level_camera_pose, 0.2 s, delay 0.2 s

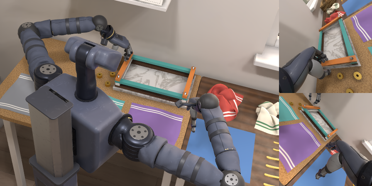R 310 1212 1144, 0 100 0, -4 0 100, 96, tips 15 -12 123, 21 106 124, 4 106 125, -13 107 122, -28 104 102. L 10 1247 1549, 0 100 4, -100 1 -10, 30, tips 15 -24 124, 21 -69 126, 4 -69 125, -12 -70 121, -27 -71 109. Base. Camera 2144, 5 69 72, 100 -8 0
R577803536500600500496500600096t500500500i500500500m500500500r500500500l500500500 L502812637500600504400501490030t500500500i500500500m500500500r500500500l500500500 B500500500

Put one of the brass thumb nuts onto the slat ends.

L499811637500600503407501464030r500501500
